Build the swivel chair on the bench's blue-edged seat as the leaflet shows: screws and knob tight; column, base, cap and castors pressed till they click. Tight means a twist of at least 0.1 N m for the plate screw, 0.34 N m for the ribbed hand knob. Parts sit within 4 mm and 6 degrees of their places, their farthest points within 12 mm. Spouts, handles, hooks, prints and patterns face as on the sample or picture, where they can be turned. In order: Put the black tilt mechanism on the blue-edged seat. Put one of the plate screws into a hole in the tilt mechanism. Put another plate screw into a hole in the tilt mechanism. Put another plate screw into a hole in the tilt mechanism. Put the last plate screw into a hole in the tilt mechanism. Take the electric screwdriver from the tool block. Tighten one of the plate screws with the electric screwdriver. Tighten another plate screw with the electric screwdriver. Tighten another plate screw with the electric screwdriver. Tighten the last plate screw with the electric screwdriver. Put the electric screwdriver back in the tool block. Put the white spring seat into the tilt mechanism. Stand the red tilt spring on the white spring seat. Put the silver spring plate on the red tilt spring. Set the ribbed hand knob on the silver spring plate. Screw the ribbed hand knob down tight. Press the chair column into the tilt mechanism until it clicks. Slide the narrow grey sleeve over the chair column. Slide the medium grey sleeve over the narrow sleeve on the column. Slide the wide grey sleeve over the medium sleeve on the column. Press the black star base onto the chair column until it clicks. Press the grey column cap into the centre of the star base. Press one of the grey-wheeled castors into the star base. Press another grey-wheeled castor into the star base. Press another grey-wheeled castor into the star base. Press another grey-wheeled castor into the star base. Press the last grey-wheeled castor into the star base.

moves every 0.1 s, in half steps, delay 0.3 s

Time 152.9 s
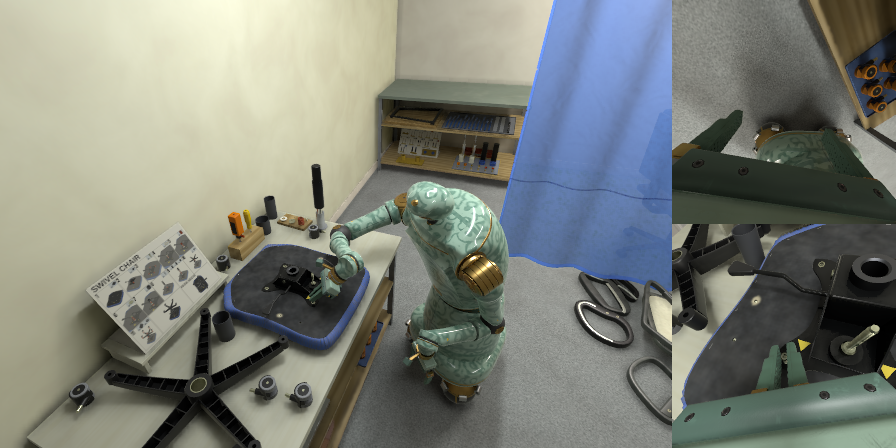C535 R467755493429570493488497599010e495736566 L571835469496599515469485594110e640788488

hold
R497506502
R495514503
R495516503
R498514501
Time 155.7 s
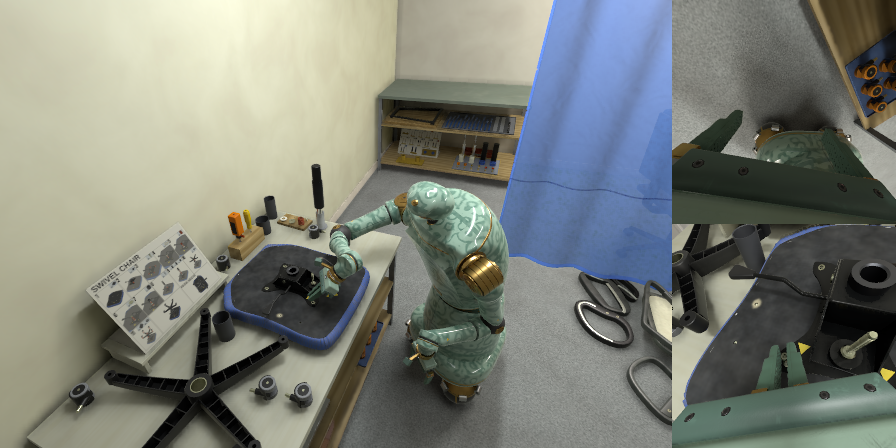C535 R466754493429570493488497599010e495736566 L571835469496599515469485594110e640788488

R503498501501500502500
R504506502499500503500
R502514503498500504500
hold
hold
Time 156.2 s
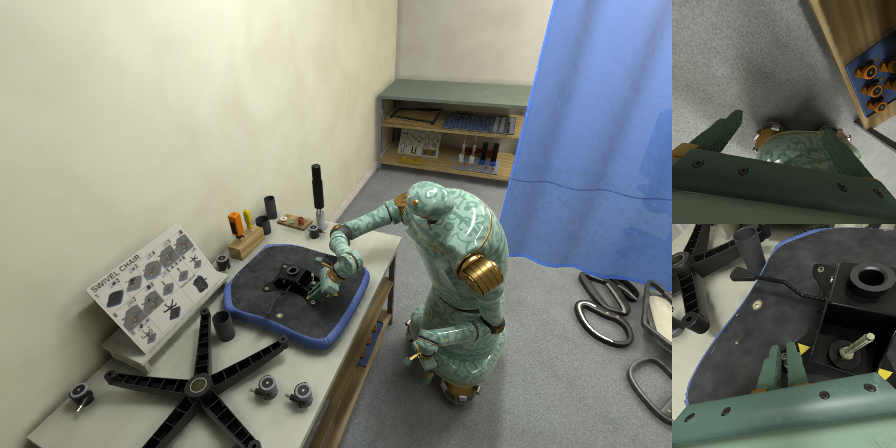C535 R466754493428569493488497599010e495735565 L571835469496599515469485594110e640788488

hold
hold
R502500499
R500504500
R498506501
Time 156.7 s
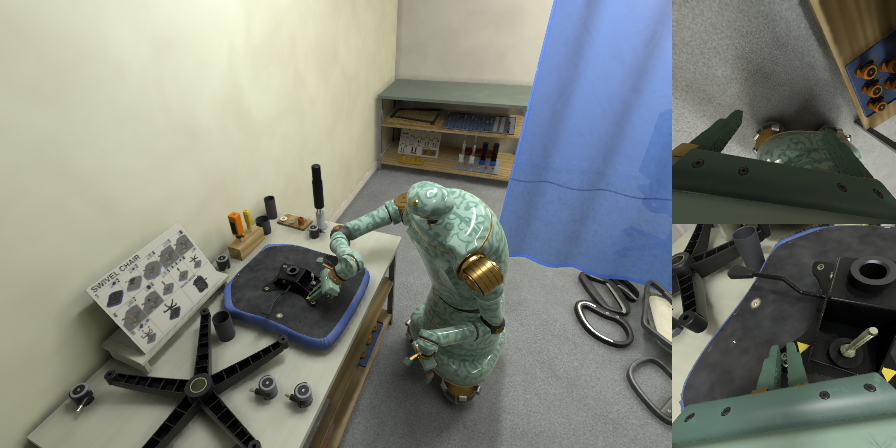C535 R466756493427568493488498599010e495737566 L571835469496599515469485594110e640788488

R499508503
R501508502
R502508499
R502508499
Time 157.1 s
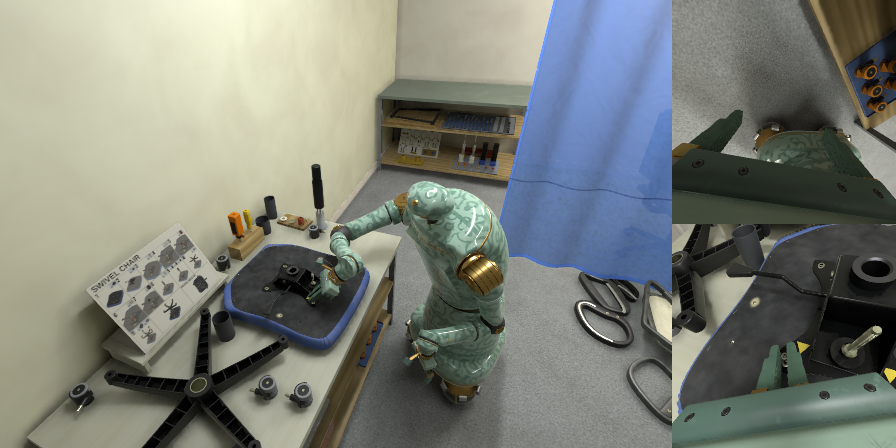C535 R465757493428569493488498599010e495737567 L571835469496599515469485594110e640788488

R500510500
hold
hold
hold
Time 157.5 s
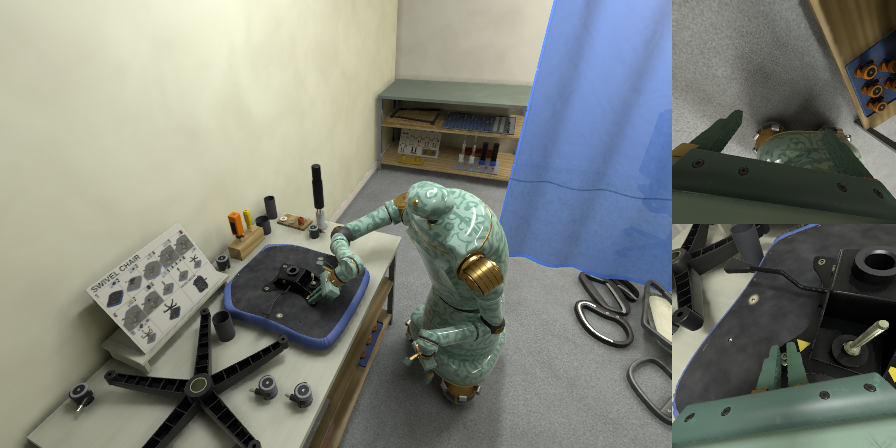C535 R466759493428569493488498599010e495738567 L571835469496599515469485594110e640788488

R500498500500500500508
hold
hold
hold
R513486502
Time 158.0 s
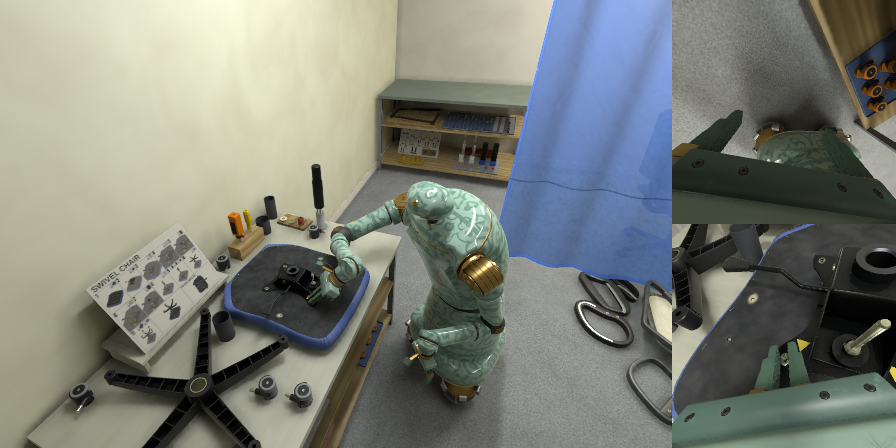C535 R466759493428569493488498599018e495738567 L571835469496599515469485594110e640788488

R530466503
R522438515506494506500
R492414530517486518500e481440523
R458408550526480524500e474430547
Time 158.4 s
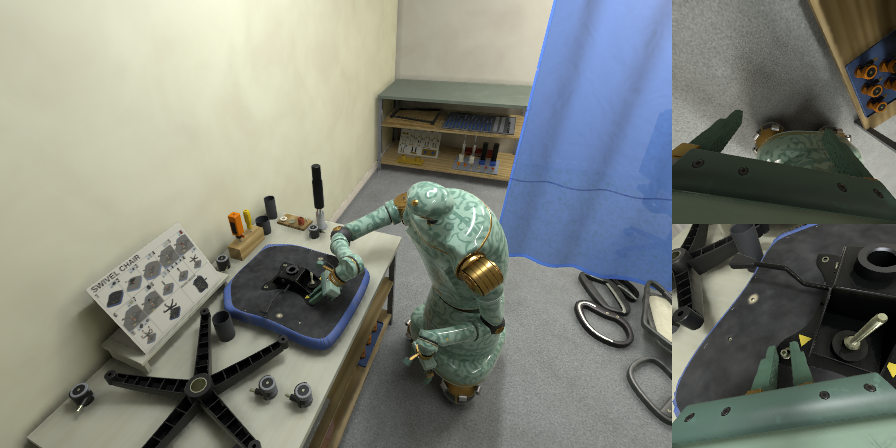C535 R467757493428569493488498599018e495738567 L571835469496599515469485594110e640788488

R433414564529478525500e479448568
R423426575528478521508
R424428584526482517500
R430430590526484513500
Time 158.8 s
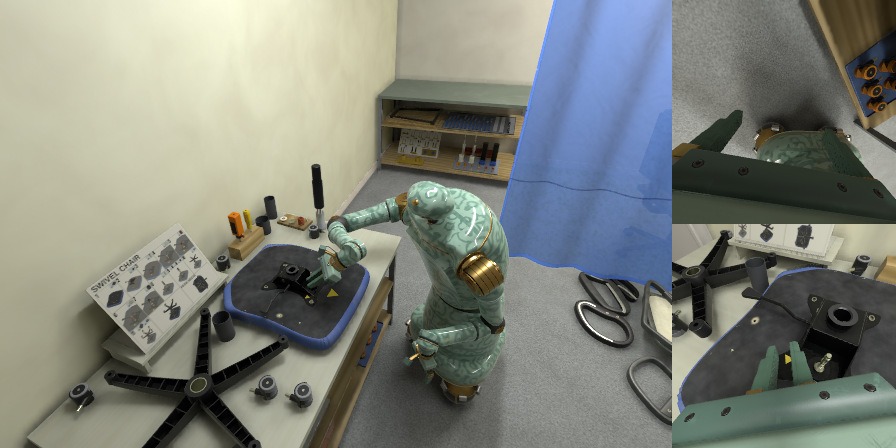C535 R463740501420560492478483596018e492728571 L571835469496599515469485594110e640788488

R436434593524486509500
R444438598523486507500
R447438603522486506500
R452440604520488502500
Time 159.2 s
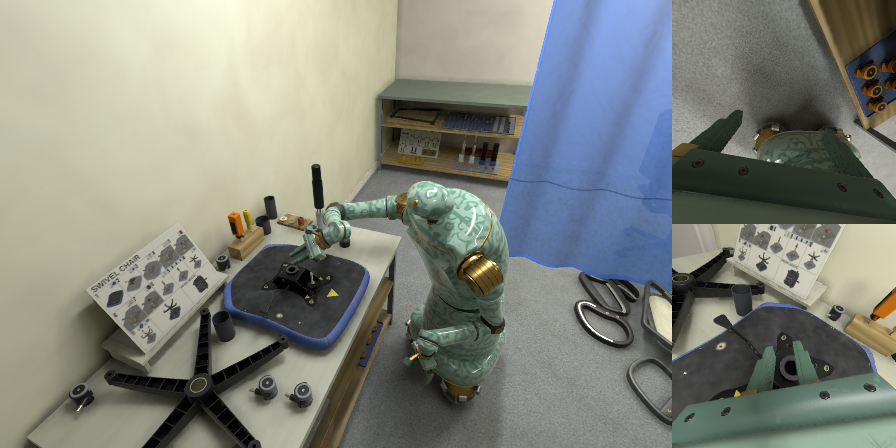C535 R447726519415552492468462587026e490722589 L571835469496599515469485594110e640788488

R456442607521490500500
R463444610520490498500
R466446613517488497500
R470448615517488497500
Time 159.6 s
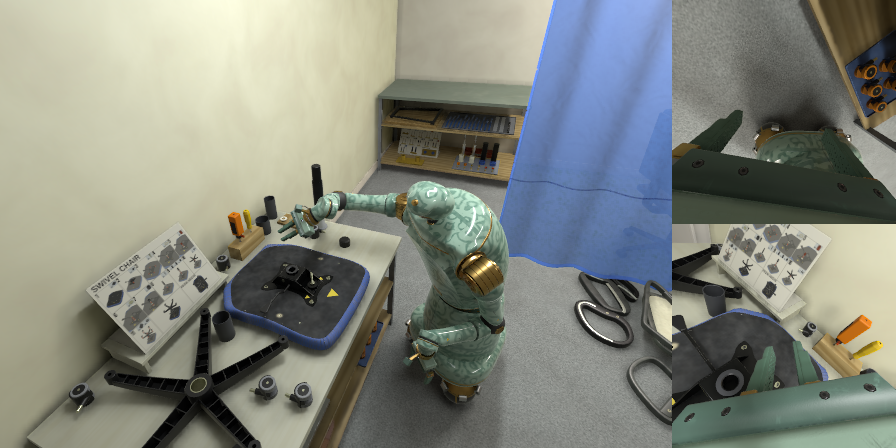C535 R436713540414551492462448577026e492717607 L571835469496599515469485594110e640788488

R473450616516490495500
R478454617513490495500
R481456618512488493500
R485460620510488494500
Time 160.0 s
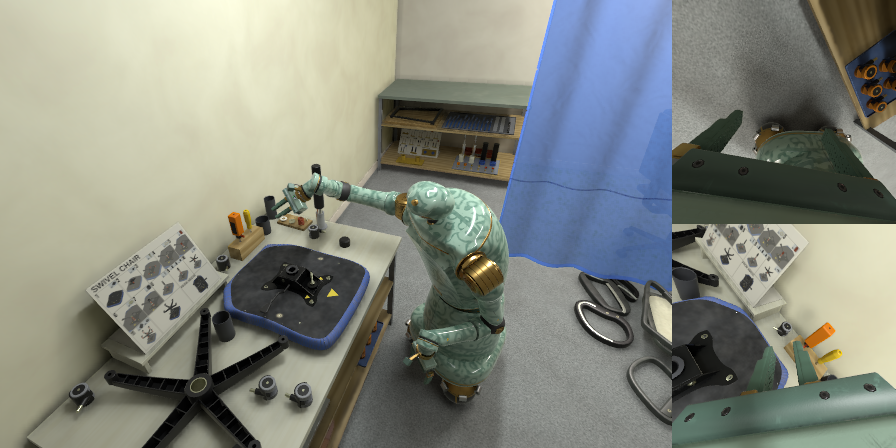C535 R428702564416554491454440566026e498713622 L571835469496599515469485594110e640788488

R488464623509490492500e529482538
R494470624508490493500
R497474625505490493500
R502484626502492492500
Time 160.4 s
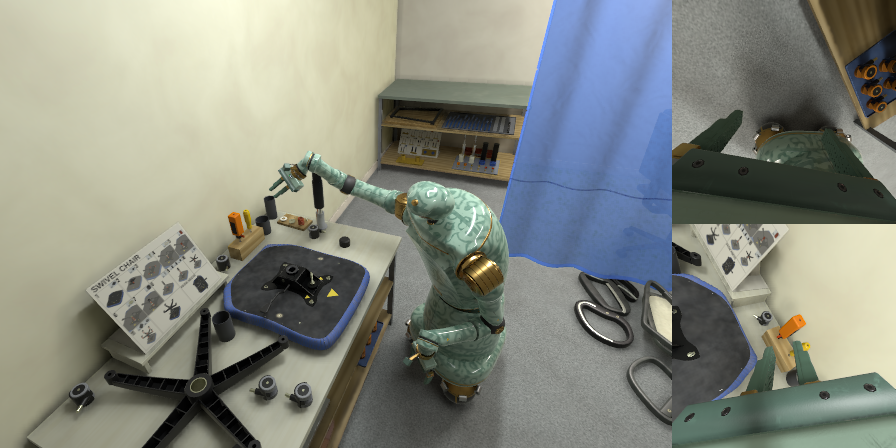C535 R424693590420559489446438557026e504710632 L571835469496599515469485594110e640788488

R507494626501492490500
R510508624497494488500
R513524622495494487500
R518544614491498484500
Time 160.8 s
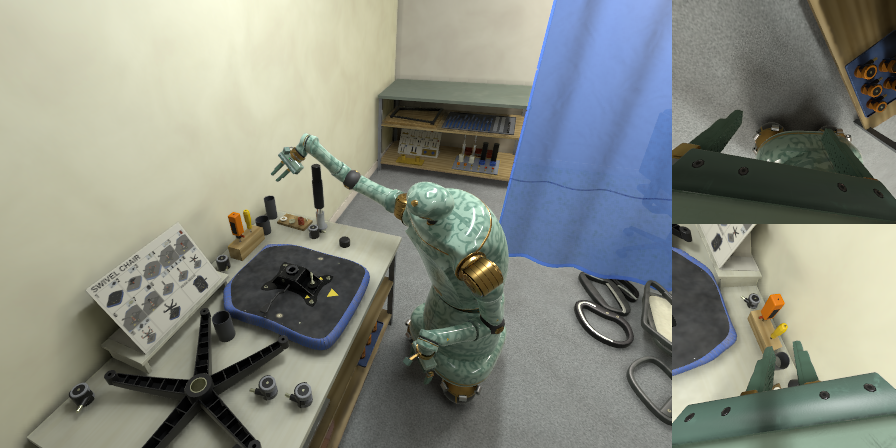C535 R423689617425565485438440551026e510707638 L571835469496599515469485594110e640788488

R523564607488500484500
R525584590488502479500
R527600574486506476500
R529614557487508473500
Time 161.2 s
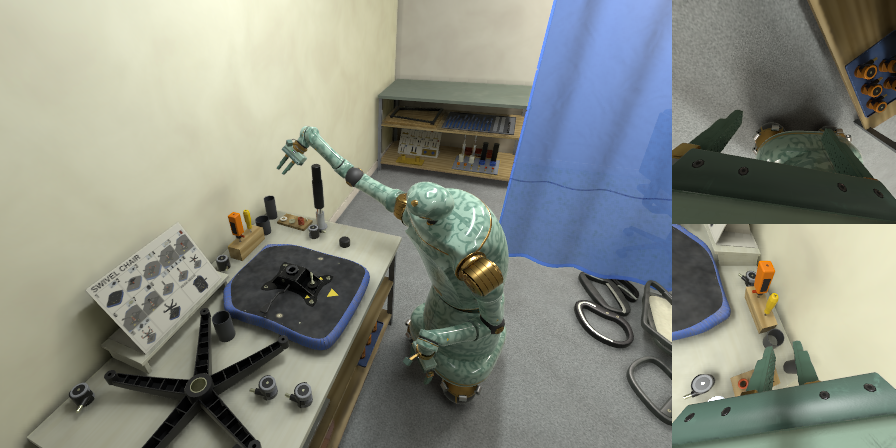C535 R426696642434572478430451551026e513706642 L571835469496599515469485594110e640788488

R531620542487508470500
R532624527488510468500
R536624518490510467500
R538624513491512468500
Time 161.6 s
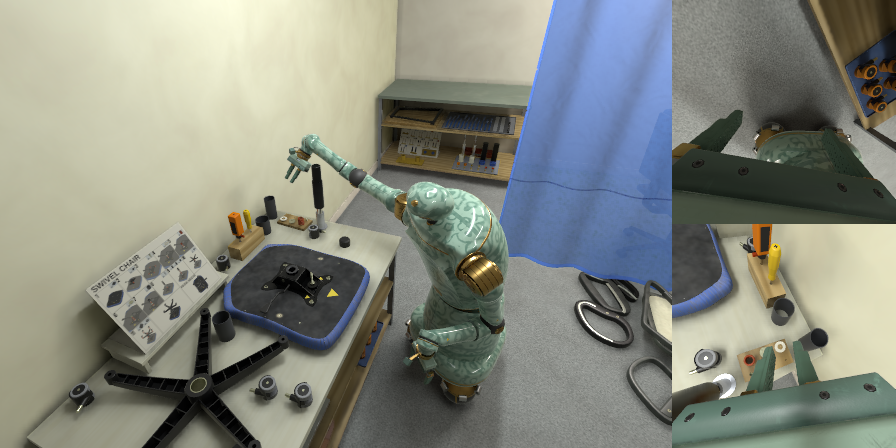C535 R431719657446580473425469558026e518710646 L571835469496599515469485594110e640788488

R539624507491512468500
R532596502492508475500
R517546502
hold
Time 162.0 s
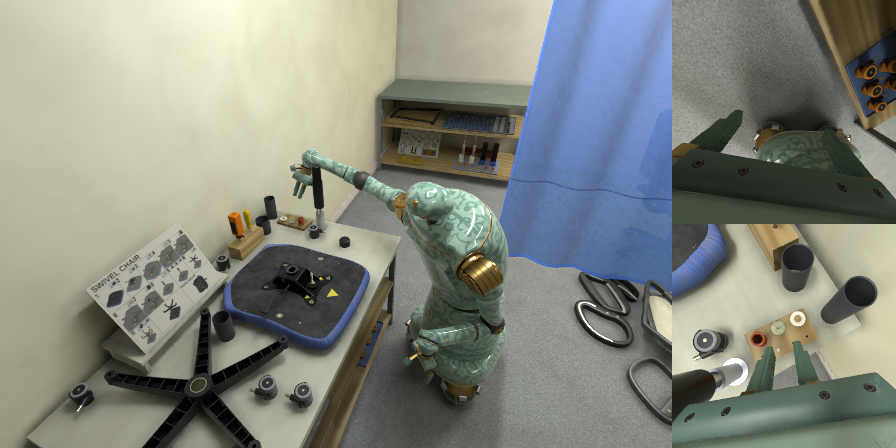C535 R438746661464588470425492566026e522716650 L571835469496599515469485594110e640788488

R502498499502500499500
hold
hold
R494534490
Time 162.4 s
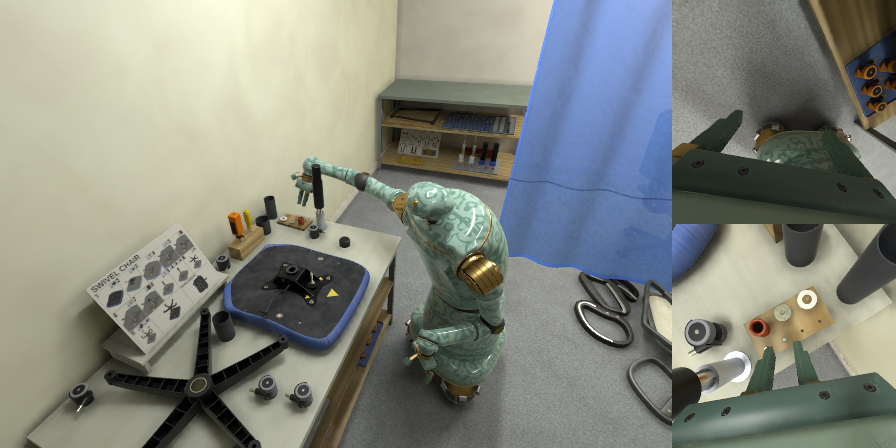C535 R442755661471590469427500568026e524718651 L571835469496599515469485594110e640788488

R487570482
R485576483e496512498
R488560488
R492540491
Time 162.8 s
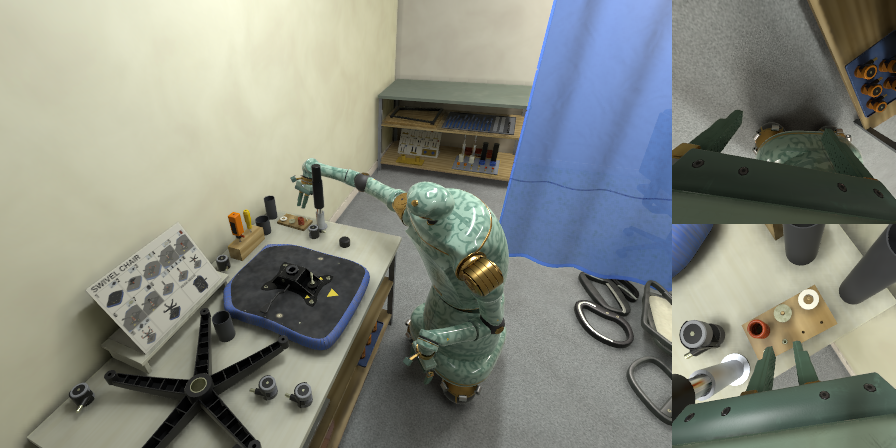C535 R441760659471591469427500568026e524718651 L571835469496599515469485594110e640788488

R496530493
R498514497
R500504500
hold
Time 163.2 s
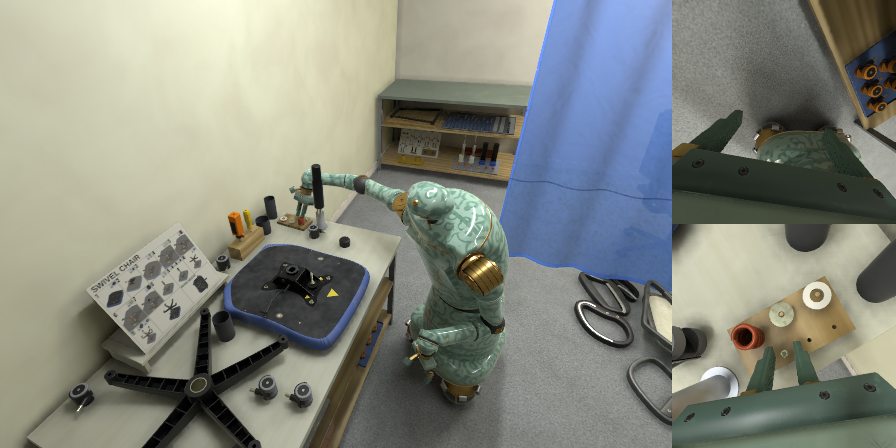C535 R438773657471591469427500568026e523721650 L571835469496599514469485594110e640788488

R500498500500500500497
hold
R502498499500500500497
hold
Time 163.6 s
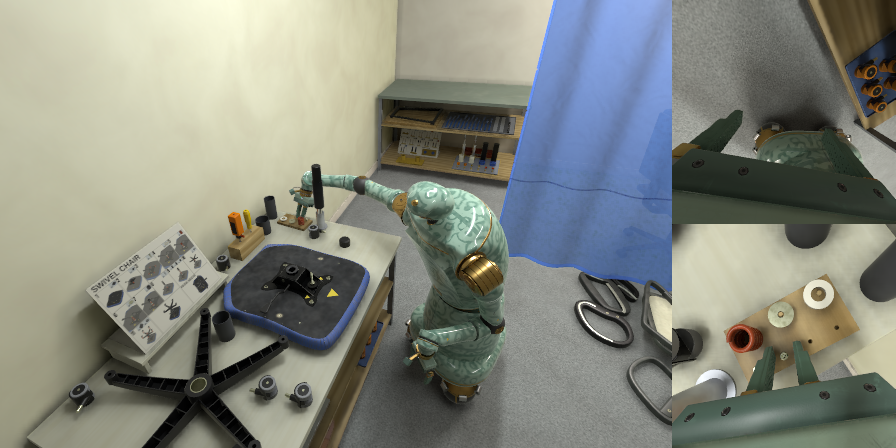C535 R438774657471591469427500568026e522722650 L571835469496599514469485594110e640788488

R501498502500500500497
hold
R500498500500500500497
hold
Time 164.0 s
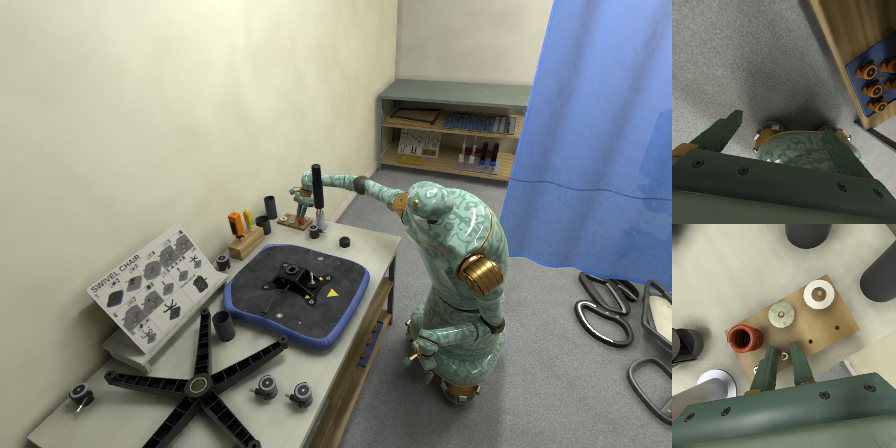C535 R438774657471591469427500568017e523722650 L571835469496599515469485594110e640788488

R502498499500500500497
hold
R503500501500500500497
hold
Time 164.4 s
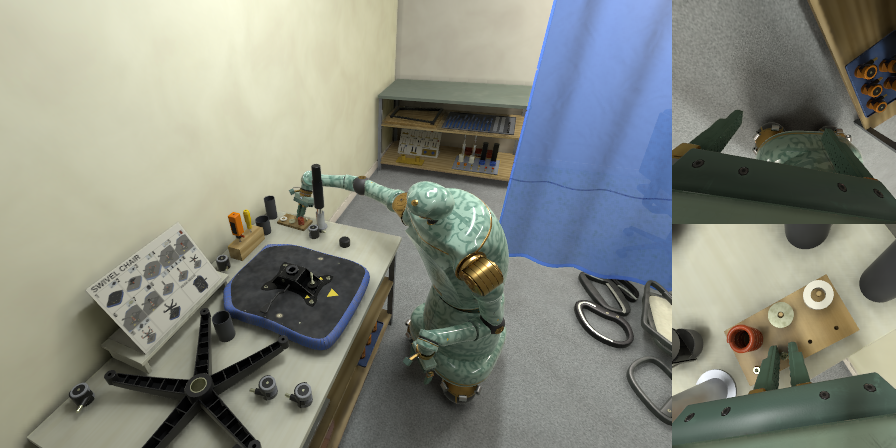C535 R438774657471591469427500568011e522722650 L571835469496599515469485594110e640788488

R500498500
R500486500
R500470500
R503454501
R502446499
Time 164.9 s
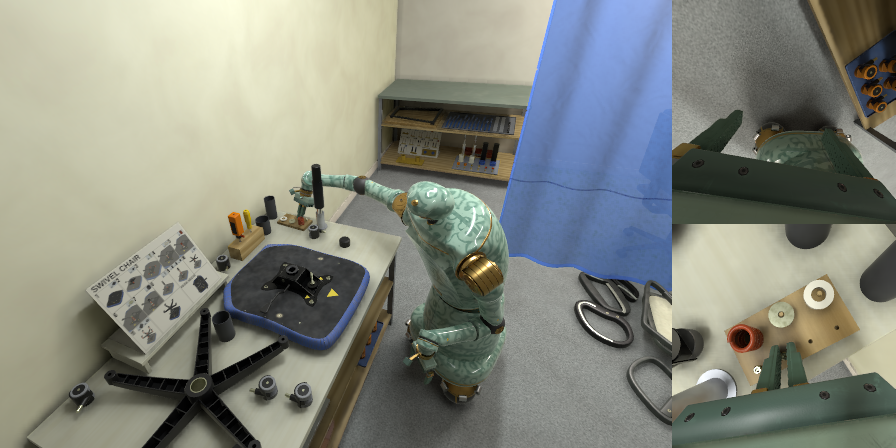C535 R438774657472591469427500568010e522722650 L571835469496599515469485594110e640788488

R502462499
hold
hold
R500500500
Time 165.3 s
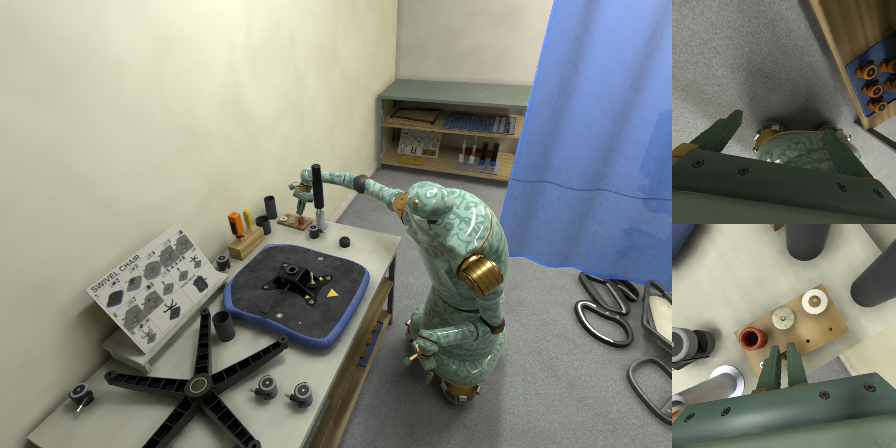C535 R438765657471591469427500568010e522720650 L571835469496599514469485594110e640788488

hold
R498490501499500503500
R492444502498502508500
R483394503498504513500
R480370502499506514500
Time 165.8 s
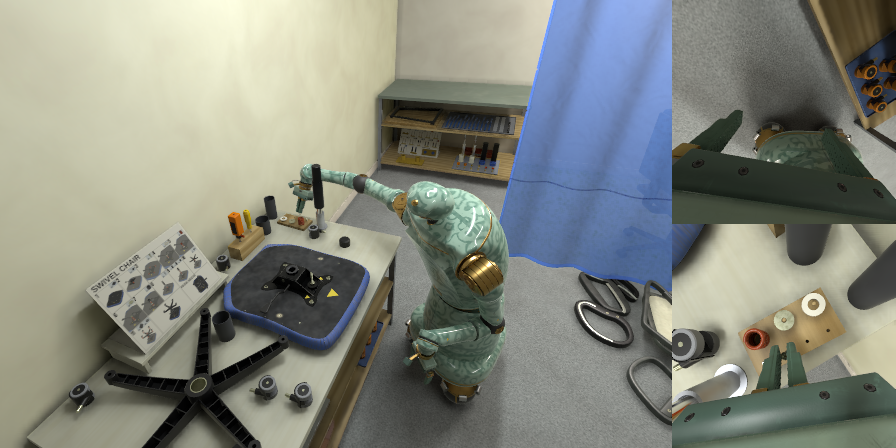C535 R438764657472591469427500568010e522720650 L571835469496599515469485594110e640788488

R479368500498506517500
R484368496498506517500
R487368486500508516500
R488370475501508518500
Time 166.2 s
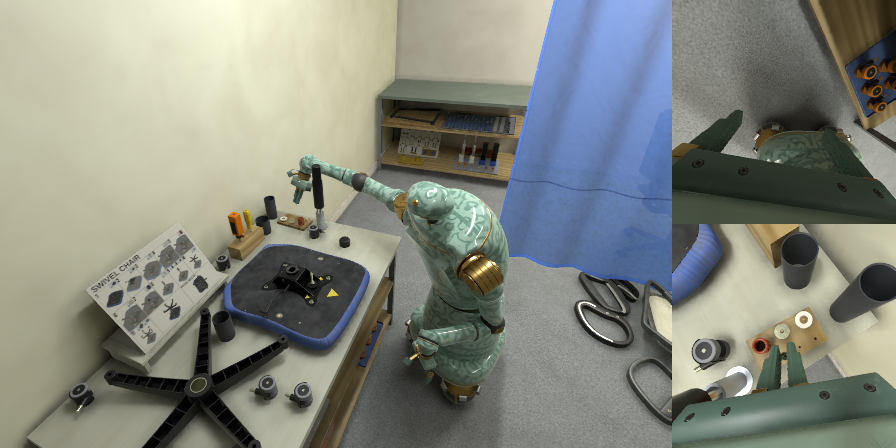C535 R435746657464588469429495570010e520716648 L571835469496599514469485594110e640788488

R488372463503506517500e486460480
R489382446505504513500e481458476
R488392428506504510500e479462473
R484410410505504509500
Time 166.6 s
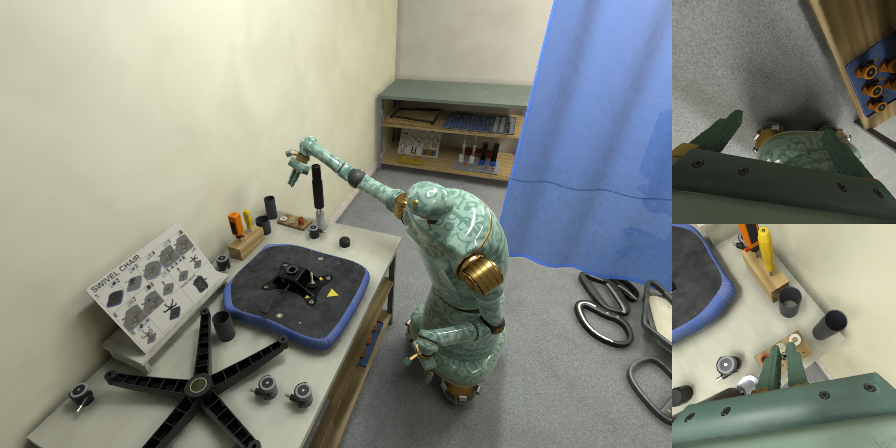C535 R432718654451582471433487573010e515709644 L571835469496599514469485594110e640788488

R482428397506504506500
R477454386506502503500
R475478378504500500500
R471504376503498498500
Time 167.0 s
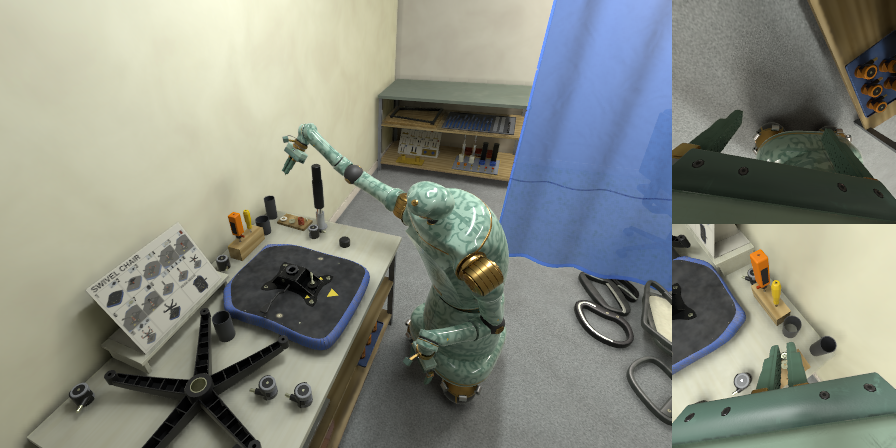C535 R429695640444579476437478575010e511700638 L571835469496599514469485594110e640788488

R470520374502498496500
R470532378501496495500
R471540380500496493500
R473548383498496492500
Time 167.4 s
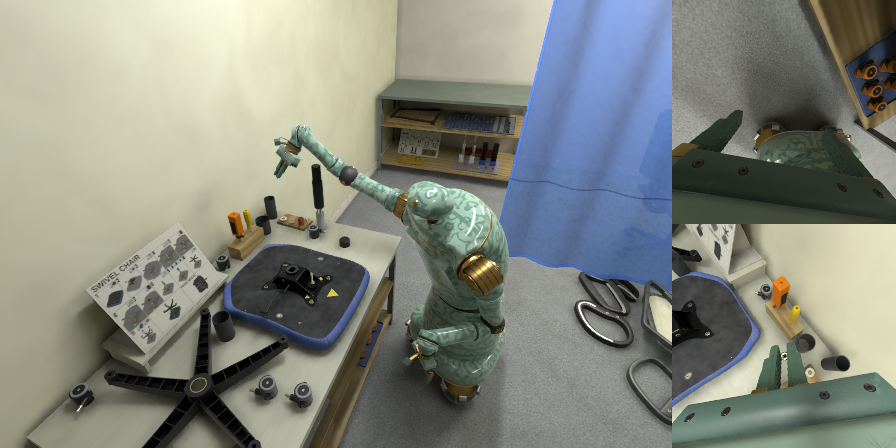C535 R424690614443580480438475574010e505698629 L571835469496599514469485594110e640788488

R476556384498496492500
R480560387498496492500
R484562389499496491500
R486566390499496491500
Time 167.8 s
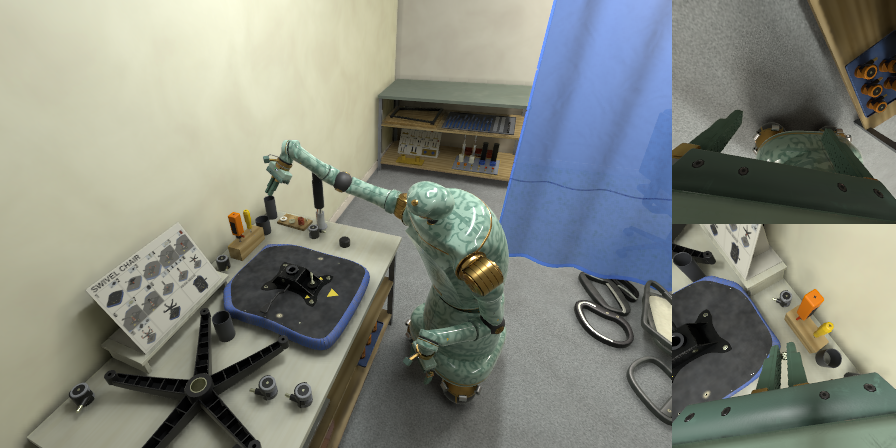C535 R417698588448583479435478573010e498700618 L571835469496599514469485594110e640788488

R490568392498498492500
R495572392498498492500
R498574394498498492500
R504576396499496491500
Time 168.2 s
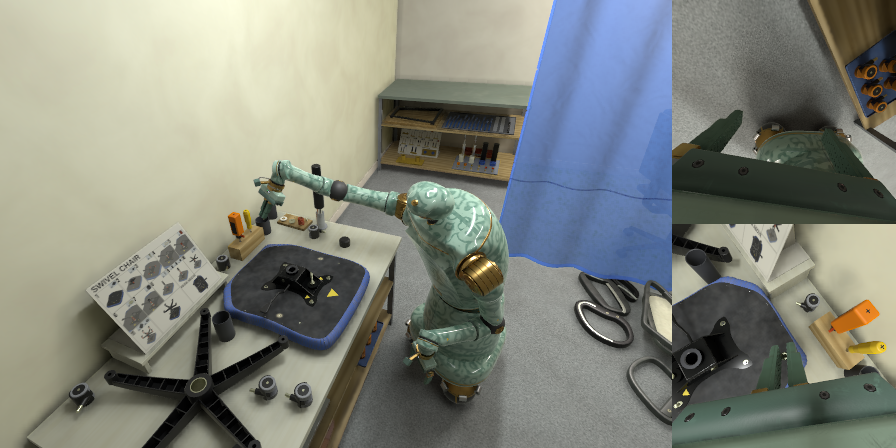C535 R414712564454586477432483571010e493705605 L571835469496599514469485594110e640788488

R508578398498496489500
R515580399497496490500e497524439
R520580400497498490500
R525580404499498491500
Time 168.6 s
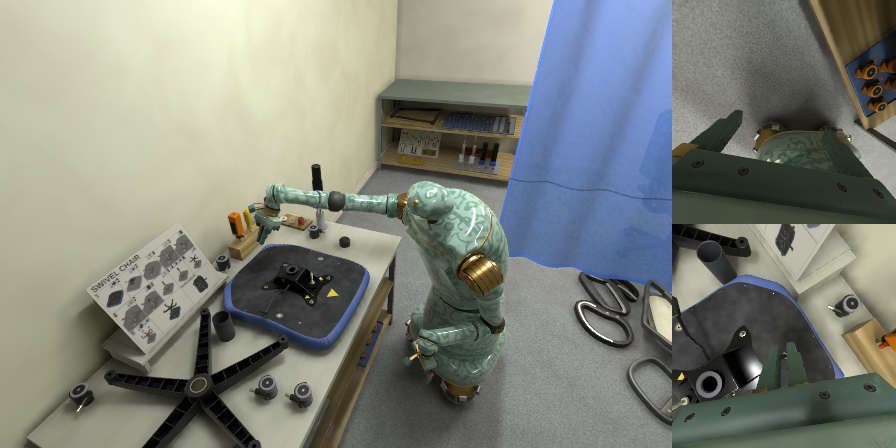C535 R413729541460588475430488570010e490710591 L571835469496599514469485594110e640788488

R526578410499498491500
R517548446499498494500
R508514482
hold
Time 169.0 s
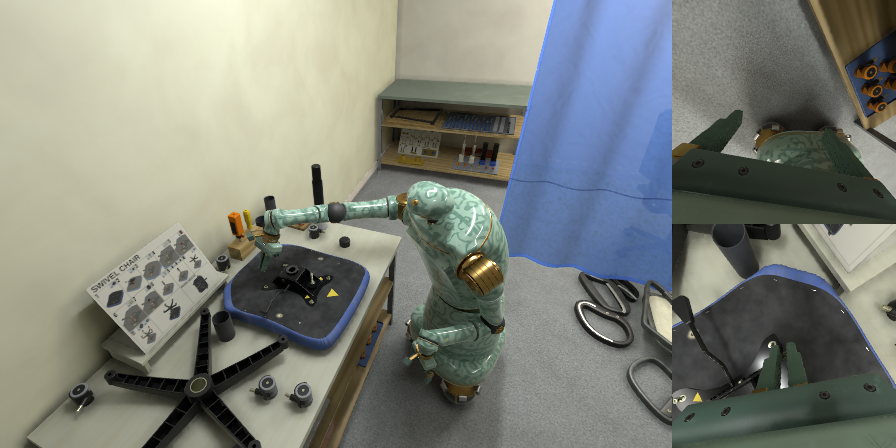C535 R417746520468591474428494569010e490716577 L571835469496599514469485594110e640788488

hold
R495508507499500503500
R489516513
R491520512499500503500
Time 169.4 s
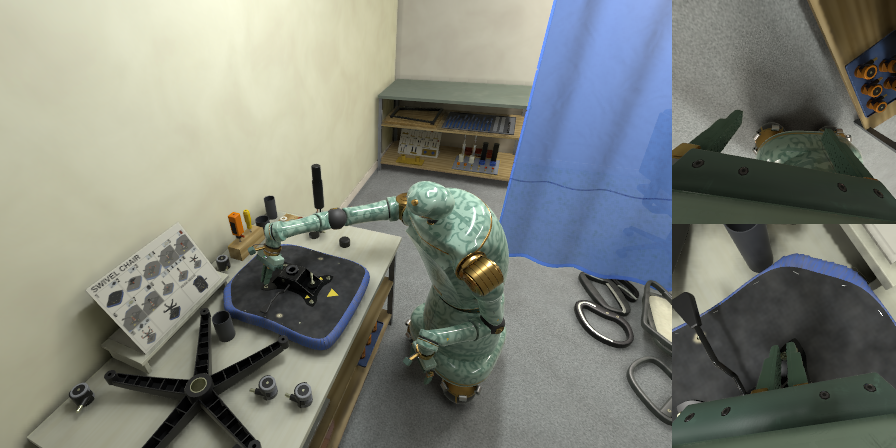C535 R420753513471592473427497568010e491718572 L571835469496599514469485594110e640788488

R496516505
R499510503
hold
hold
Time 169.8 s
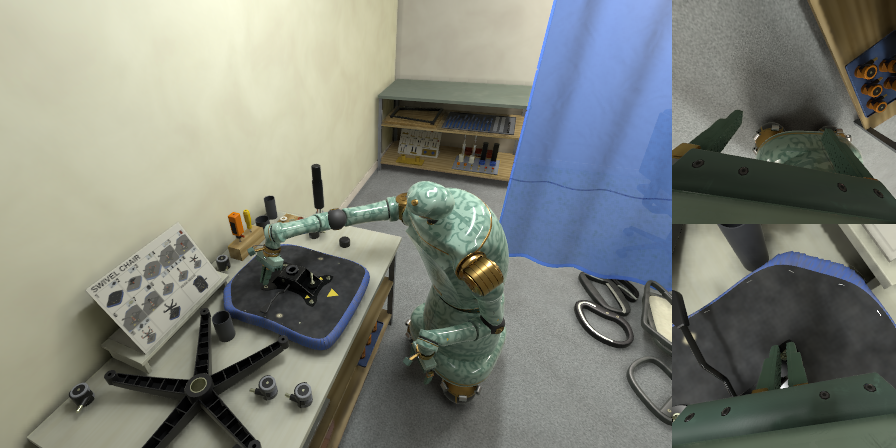C535 R418756514469591473427496568010e491720573 L571835469496599515469485594110e640788488

hold
R502500499500500500497
R503504501
R503504501
hold
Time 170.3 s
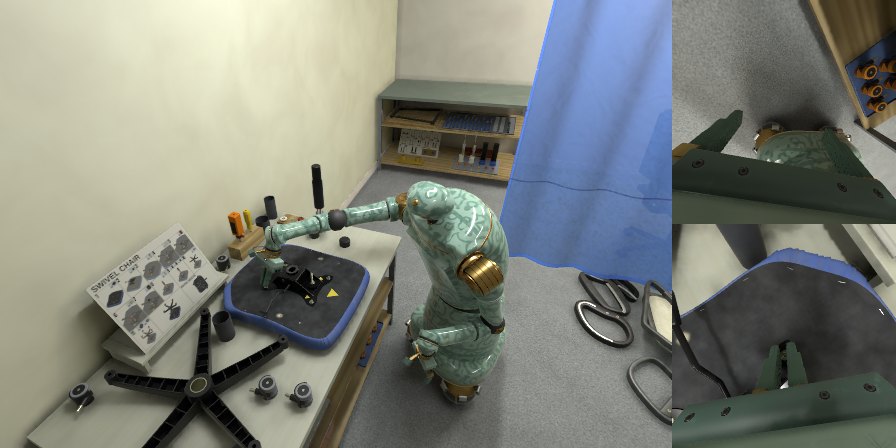C535 R418757515469591473427496568010e491721574 L571835469496599515469485594110e640788488

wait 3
R502500499
R502500496
R503500494
R505500493
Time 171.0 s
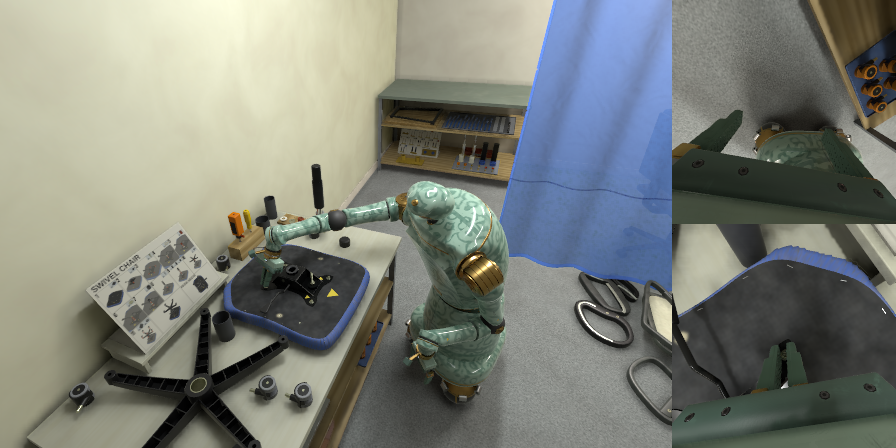C535 R418758515469591473427496568009e491721574 L571835469496599515469485594110e640788488

R504500491
R506500490
R504500491
R504498495
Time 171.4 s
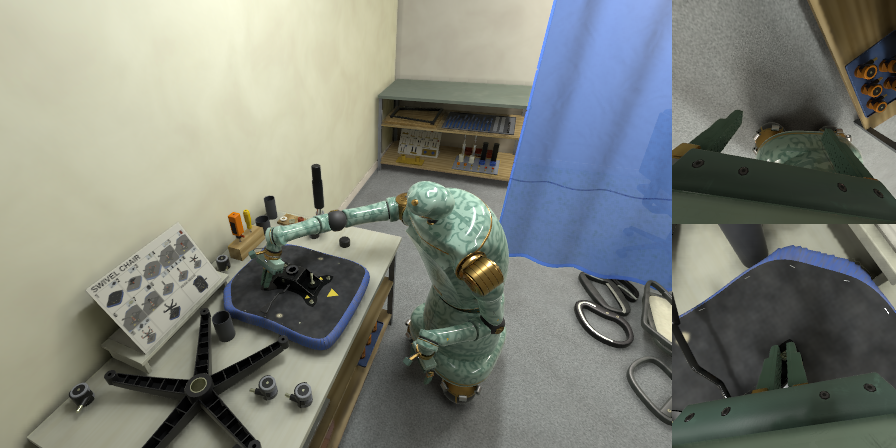C535 R418758514469591473427495568009e491721574 L571835469496599515469485594110e640788488

hold
hold
hold
hold
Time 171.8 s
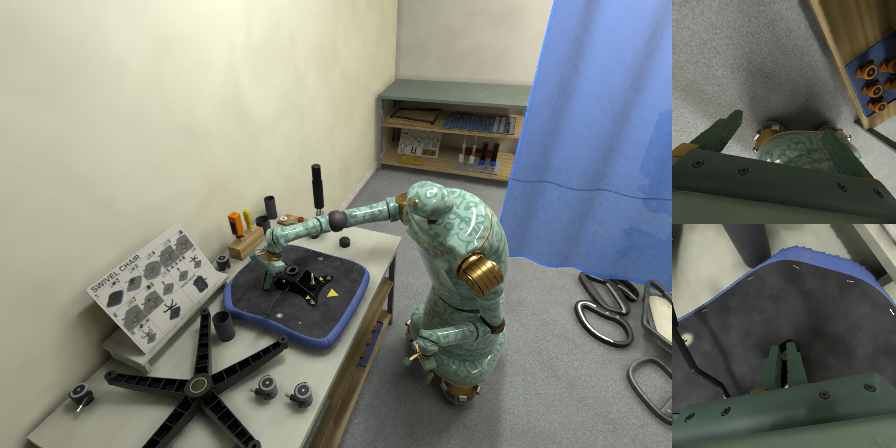C535 R419759512469591473427495568009e491721573 L571835469496599515469485594110e640788488

hold
hold
hold
hold
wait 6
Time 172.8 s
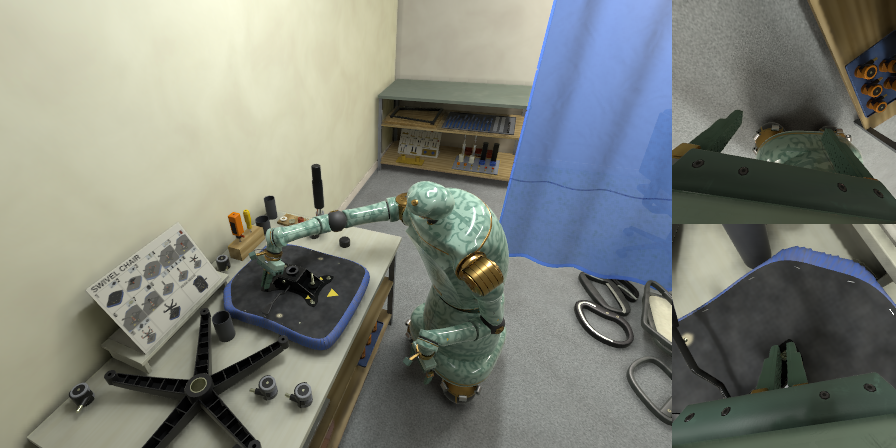C535 R419759512469591473427495568009e491722573 L571835469496599515469485594110e640788488

R501500502
R499502503
R499504503
R500506500
R500506500
hold
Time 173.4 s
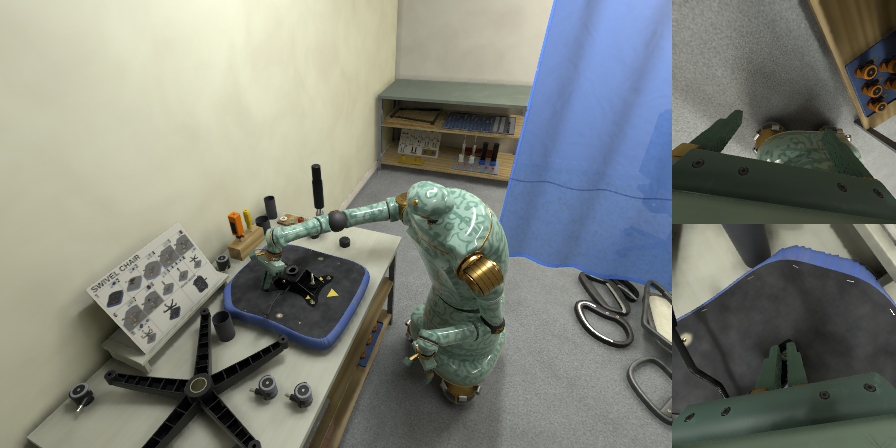C535 R419759512469591473427496568009e491722573 L571835469496599515469485594110e640788488

hold
hold
hold
hold
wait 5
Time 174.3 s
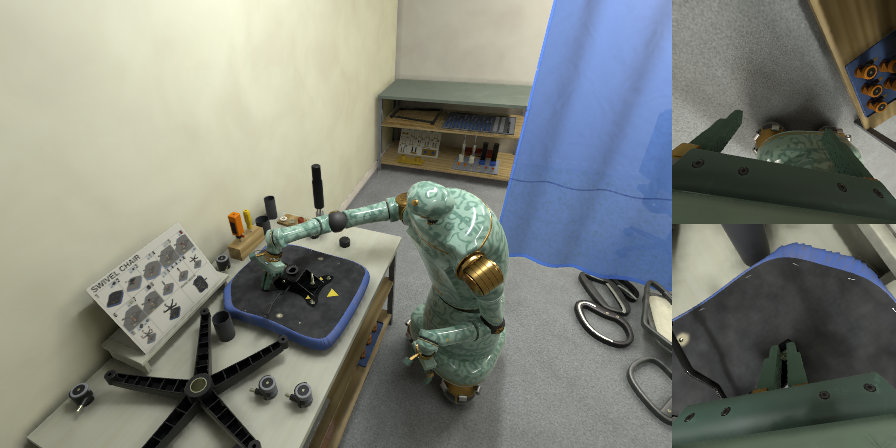C535 R419760513469591473427496568009e491722573 L571835469496599515469485594110e640788488

R502498499498500501509
hold
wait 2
R501496502
R506474506
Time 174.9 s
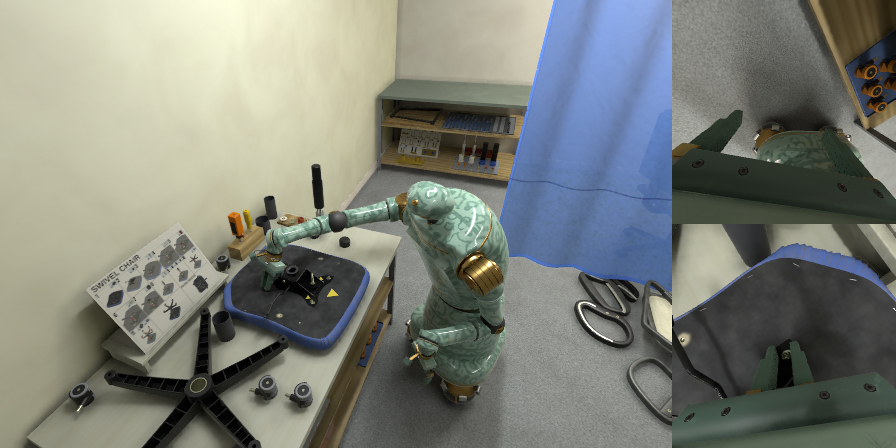C535 R419760512469591472427496568018e491722573 L571835469496599515469485594110e640788488

R512444512
R518414522
R519394536503498501500e495450535
R512390556503496501500
R504394574503496501507
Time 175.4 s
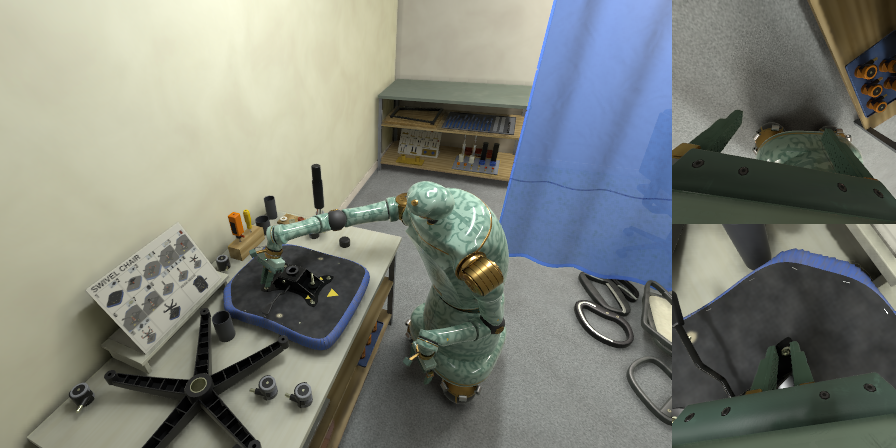C535 R420755513469591472427496568018e490721575 L571835469496599515469485594110e640788488

R499404589504496502500
R496412600505496504500
R494422605504496502500
R494426608502496503500
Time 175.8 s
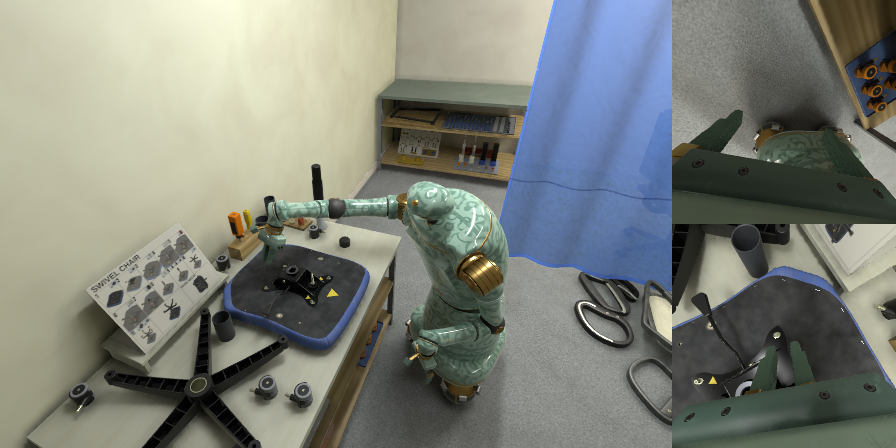C535 R422733524468591473426494567025e490711583 L571835469496599515469485594110e640788488

R496432609503496505500
R499438612503498505500
R500442614502498503500
R502444617502498503500
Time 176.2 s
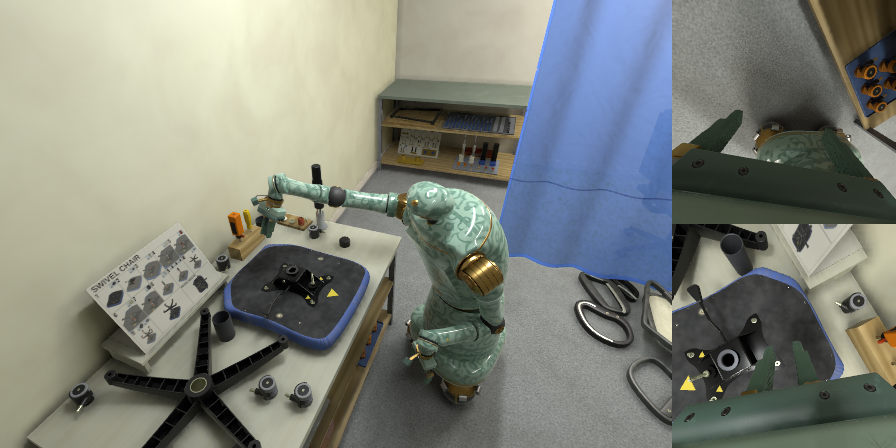C535 R420716546467591474424490564025e491703594 L571835469496599515469485594110e640788488

R504450618501500506500
R508456620501500506500
R511462621501498506500
R513464622500498507500
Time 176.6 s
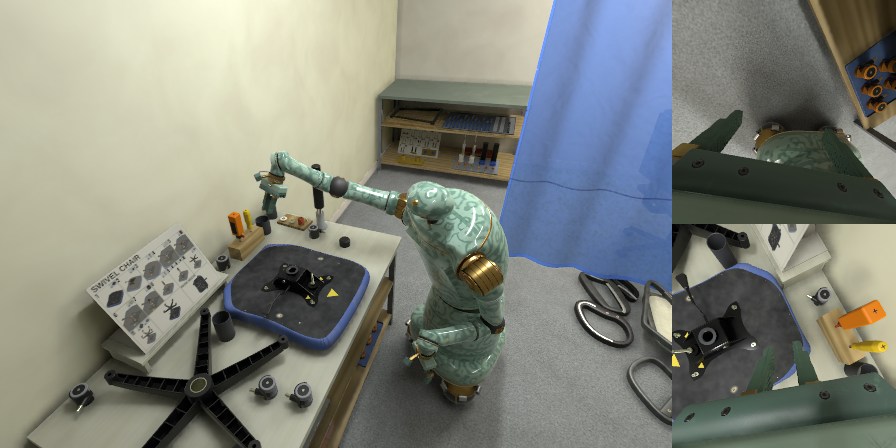C535 R419703571464590475423487562025e494697604 L571835469496599515469485594110e640788488

R519470623500500507500
R522478624500500507500
R526488624500498507500
R528498623500498507500
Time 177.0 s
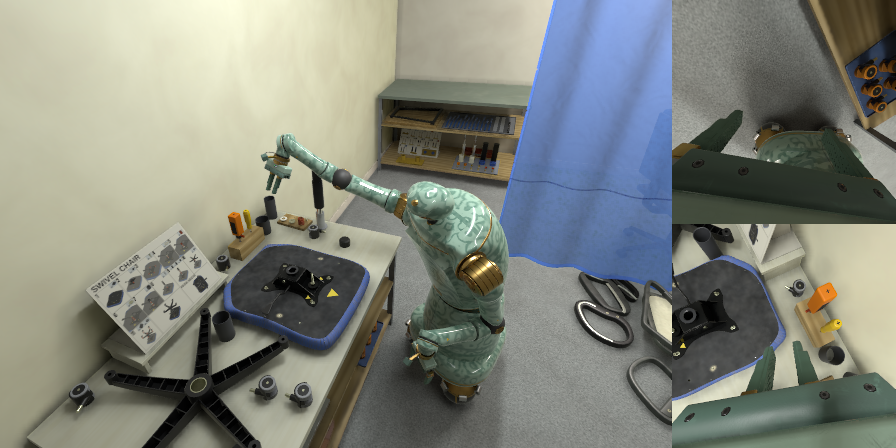C535 R421695597460588474423484561025e498693615 L571835469496599515469485594110e640788488

R531512621500498507500
R534526617499496505500
R534546610499494503500
R534564598500492500500
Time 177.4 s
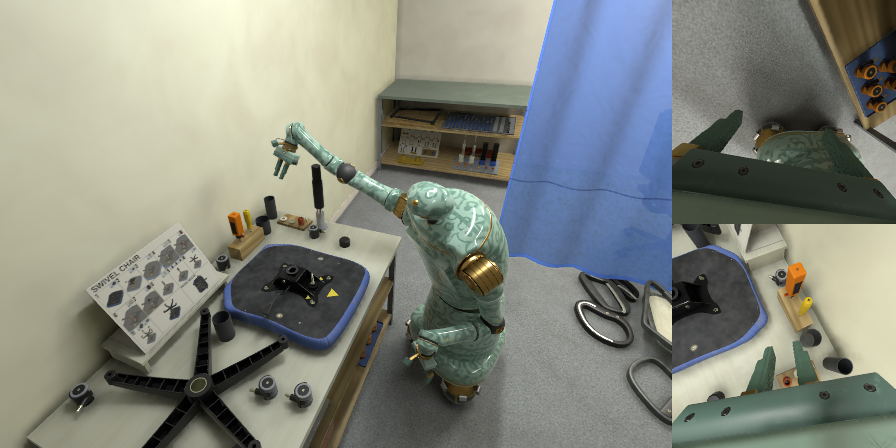C535 R426692623456586472423480561025e504691625 L571835469496599515469485594110e640788488

R534586582501492497500
R534602566499490494500
R535612547498488489500
R534616531499486487500
